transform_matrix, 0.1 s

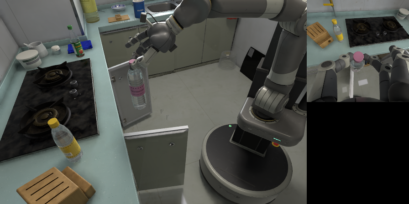R 482 -472 1132, 46 -62 -63, -78 -62 3, 23, tips 0 -23 175, 30 96 176, 0 23 177, -30 100 175. Base. Camera 922 -48 1480, -57 -46 -68, -57 82 -8
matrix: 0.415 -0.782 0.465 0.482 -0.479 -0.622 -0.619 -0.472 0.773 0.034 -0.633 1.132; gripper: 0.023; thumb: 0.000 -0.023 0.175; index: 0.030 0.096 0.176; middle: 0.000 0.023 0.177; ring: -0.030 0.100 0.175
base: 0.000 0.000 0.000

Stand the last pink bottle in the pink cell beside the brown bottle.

matrix: 0.415 -0.782 0.464 0.482 -0.479 -0.622 -0.619 -0.471 0.773 0.035 -0.633 1.133; gripper: 0.008; thumb: 0.000 0.001 0.165; middle: 0.000 -0.013 0.160
base: 0.000 0.000 -0.022
